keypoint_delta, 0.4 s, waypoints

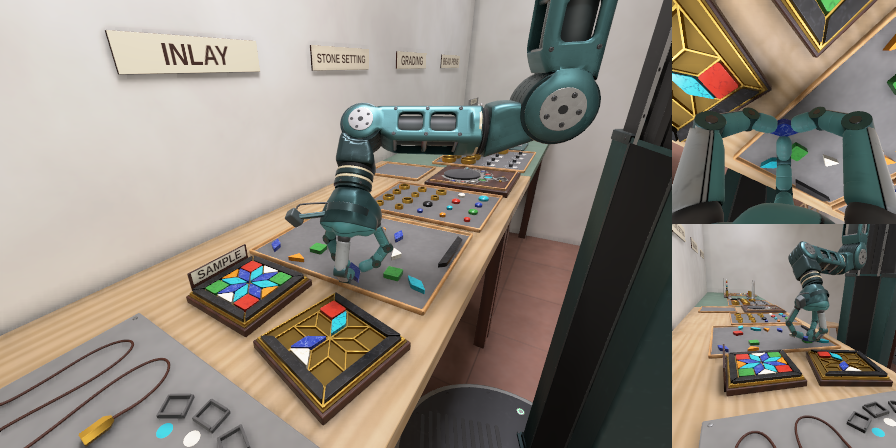R 14 311 476, -1 100 6, 33 -5 94, 20, tips 0 -18 136, 16 9 136, -17 10 137. Base. Camera 352, -2 41 91, 100 5 0

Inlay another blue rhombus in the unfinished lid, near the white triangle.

R472502402503499516489500490t500503498i491497495m511494493 B500500500
